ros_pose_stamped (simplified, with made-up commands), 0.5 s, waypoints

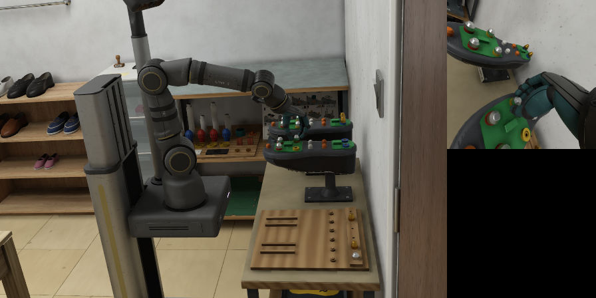R 419 64 193, -2 0 -100, 84 54 -2, 20, tips 12 23 104, 20 56 105, 6 56 105. Base. Camera 515 -1448 790, -20 90 -38, 98 17 -11
pose: {position: {x: 0.4192, y: 0.0643, z: 0.1928}, orientation: {x: -0.482, y: -0.876, z: 0.006, w: 0.005}}
gripper: {position: 0.0201}
thumb: {thumb_x: 0.0125, thumb_y: 0.0229, thumb_z: 0.1041}
index: {index_x: 0.0200, index_y: 0.0555, index_z: 0.1051}
middle: {middle_x: 0.0057, middle_y: 0.0556, middle_z: 0.1049}
base: {forward: 0.0000, left: 0.0000, turn_left: 0.000}

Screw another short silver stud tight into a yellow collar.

pose: {position: {x: 0.4212, y: 0.0641, z: 0.1915}, orientation: {x: -0.003, y: -1.000, z: 0.001, w: 0.003}}
gripper: {position: 0.0104}
thumb: {thumb_x: 0.0126, thumb_y: 0.0281, thumb_z: 0.1041}
index: {index_x: 0.0200, index_y: 0.0501, index_z: 0.1051}
middle: {middle_x: 0.0057, middle_y: 0.0492, middle_z: 0.1050}
base: {forward: 0.0000, left: 0.0001, turn_left: 0.000}
